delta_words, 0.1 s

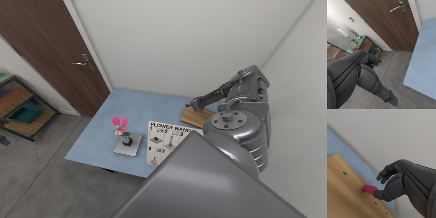R 295 649 547, 34 93 12, 39 -26 88, 23, tips 12 22 105, 20 57 105, 5 57 105, -8 34 55, -18 33 50. L -506 317 159, 0 100 0, 70 0 -71, 81, tips 13 10 103, 18 -89 104, 3 -90 105, -11 -90 102, -24 -88 86. Base. Head -44 51. Camera 742, 0 78 62, 100 0 0

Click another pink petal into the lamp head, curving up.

R right 1 down 4 tipaway 0 close 1t500500500i500500501m500499501r500500500l500500500 L right 0 tipaway 0 B500500500
